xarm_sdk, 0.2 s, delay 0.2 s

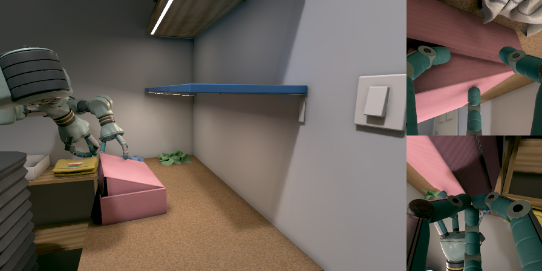R 404 141 174, 31 51 -80, -85 52 0, 3, tips 0 -13 145, 8 2 144, -8 1 144. L 488 274 112, 31 -30 -90, 45 88 -14, 64, tips 0 41 147, 34 -20 146, -34 -20 146. Base. Camera 584 -784 385, 23 96 -17, 97 -23 1
right.set_servo_cartesian([403.8, 140.6, 174.2, -179.8, 36.6, -121.5])
right.set_gripper_position(19)
right.move_thumb(0.0, -12.9, 144.9)
right.move_index(7.8, 1.7, 144.1)
right.move_middle(-7.8, 0.9, 144.4)
left.set_servo_cartesian([488.5, 273.9, 111.7, -170.9, 23.9, 156.8])
left.set_gripper_position(383)
left.move_thumb(0.0, 41.0, 146.5)
left.move_index(34.4, -20.2, 146.4)
left.move_middle(-33.9, -19.6, 146.4)
base.move(0.0, 0.0, 0.0)

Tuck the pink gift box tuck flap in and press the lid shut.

right.set_servo_cartesian([414.5, 136.6, 174.7, -179.6, 34.8, -120.6])
right.set_gripper_position(83)
right.move_thumb(0.0, 5.6, 133.8)
right.move_index(-14.6, -10.4, 126.3)
right.move_middle(15.4, -11.2, 126.2)
left.set_servo_cartesian([488.3, 273.8, 107.8, -171.1, 23.7, 156.8])
left.set_gripper_position(408)
left.move_thumb(0.0, 40.4, 146.6)
left.move_index(41.9, -22.7, 147.4)
left.move_middle(-32.9, -18.7, 146.4)
